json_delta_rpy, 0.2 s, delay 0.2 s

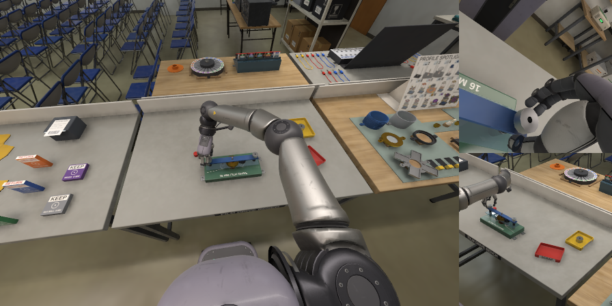R 482 27 904, 1 -1 -100, -91 42 -1, 34, tips 12 16 104, 20 63 105, 5 62 105, -8 34 55. Base. Head -8 55. Camera 123 -11 1449, 57 -8 -82, -14 -99 0

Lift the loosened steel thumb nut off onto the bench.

{"arm": {"position": {"x": 0.2, "y": 0.0, "z": 1.2}, "rotation": {"roll": -0.1, "pitch": 0.1, "yaw": -20.1}, "grip": 0.30, "index": {"index_x": 0.0, "index_y": -1.6, "index_z": 0.0}}}
